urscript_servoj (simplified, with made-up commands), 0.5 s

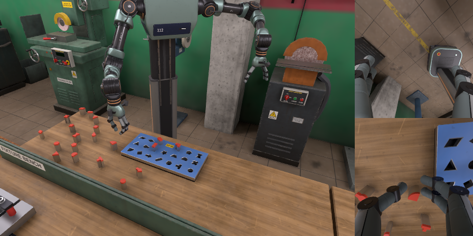R joints 17 24 80 23 -98 -47, 502 -400 89, 0 0 -100, 73 69 0, 22, tips 0 -20 145, 12 19 146, -12 19 146. L joints -24 85 112 -104 70 -66, 368 465 190, 0 0 -100, 0 -100 0, 126, tips 0 75 145, 12 -74 147, -12 -74 147. Torso joints 909. Base. Camera 1458 -427 730, -80 28 -53, 32 95 0
right: servoj([0.2996, 0.4157, 1.3982, 0.4029, -1.7098, -0.8258])
right: rq_move(210)
right: set_thumb([0.000, -0.020, 0.145])
right: set_index([0.012, 0.019, 0.146])
right: set_middle([-0.012, 0.019, 0.146])
left: servoj([-0.4174, 1.4830, 1.9609, -1.8151, 1.2191, -1.1560])
left: rq_move(0)
left: set_thumb([0.000, 0.075, 0.145])
left: set_index([0.012, -0.074, 0.147])
left: set_middle([-0.012, -0.074, 0.147])
set_torso([0.909])
set_base([0.000, 0.000, 0.0000])

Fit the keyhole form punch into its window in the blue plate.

right: servoj([0.1505, 0.7354, 1.3505, 0.7237, -1.5637, -1.2321])
left: servoj([-0.4118, 1.4749, 1.9589, -1.8190, 1.2272, -1.1597])
set_base([0.000, 0.000, -0.0002])
